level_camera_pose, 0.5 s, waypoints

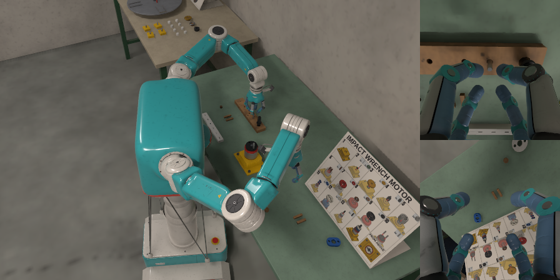R 235 995 776, 0 100 0, 78 0 62, 65, tips 0 -39 123, 39 0 123, 0 39 123, -39 0 123. L 195 1253 1366, 0 100 0, 94 0 -35, 26, tips 0 20 123, 19 0 123, 0 -20 123, -19 0 123. Base. Camera 1329, -1 73 68, 100 2 0
R559749444500600500578500562065t500500500i500500500m500500500r500500500 L549813591500600500594500465026t500500500i500500500m500500500r500500500 B500500500

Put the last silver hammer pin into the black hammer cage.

Rr501500500 L549816592500600500594500465026r499500500
